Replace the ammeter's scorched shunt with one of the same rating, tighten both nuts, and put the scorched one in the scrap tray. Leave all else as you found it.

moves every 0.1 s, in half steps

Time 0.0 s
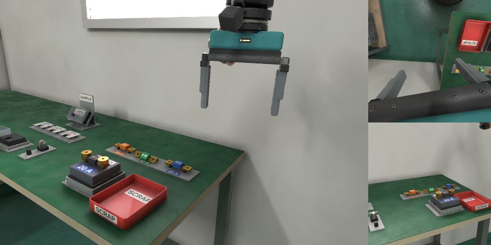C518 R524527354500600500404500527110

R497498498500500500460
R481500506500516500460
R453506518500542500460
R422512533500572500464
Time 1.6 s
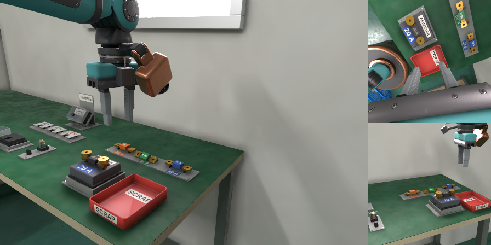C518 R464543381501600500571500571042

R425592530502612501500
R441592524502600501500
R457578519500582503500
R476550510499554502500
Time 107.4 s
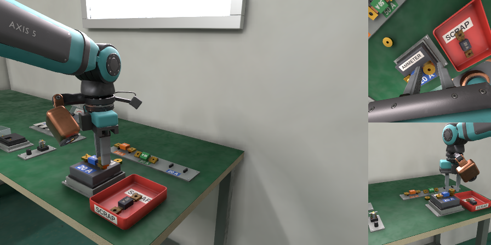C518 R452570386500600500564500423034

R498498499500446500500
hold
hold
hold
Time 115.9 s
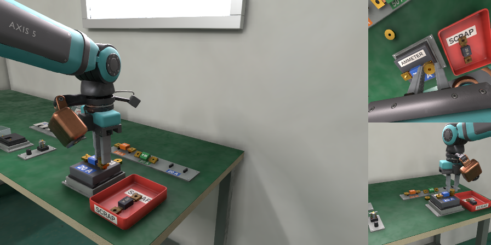C518 R452570386500600500563500422023

R500498497500626500500
R501498498500630500500
R501498498500632500500
R500498497500632500500
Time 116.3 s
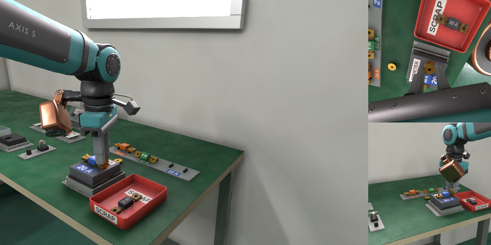C518 R452570386500600500485500401023

R500498497500632500500
R500498497500632500500
R500498497500632500500
R500498497500632500500
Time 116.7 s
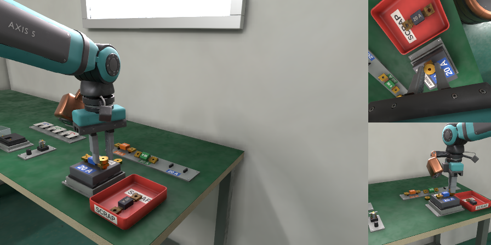C518 R452570386500600500417500445023

R500498497500632500500
R500498497500632500500
R500498497500632500500
R500498497500632500500
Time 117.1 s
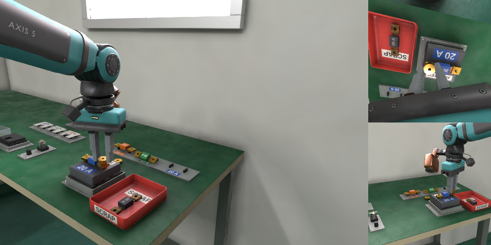C518 R452570386500600500403500525023

R500496497500632500500
R500496497500632500500
R500496497500632500500
R500496497500632500500
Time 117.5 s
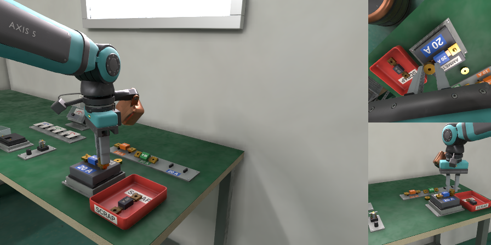C518 R452571386500600500445500583023

R500496497500632500500
R500496497500632500500
R498496499500632500500
R498496499500632500500
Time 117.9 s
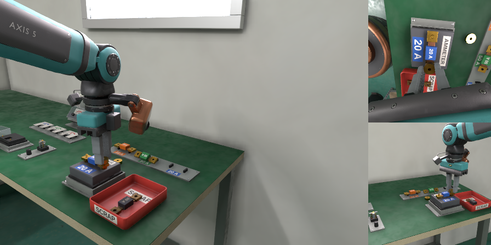C518 R452571386500600500535500594023

R498496499500632500500
R498496499500632500500
R498496499500630500500
R498496499500610500500
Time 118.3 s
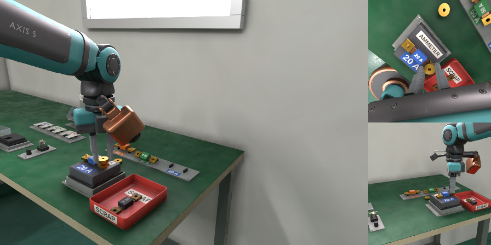C518 R452571386500600500593500538023

R498498499500572500500
R500498497500536500500
hold
R500496497500504500500
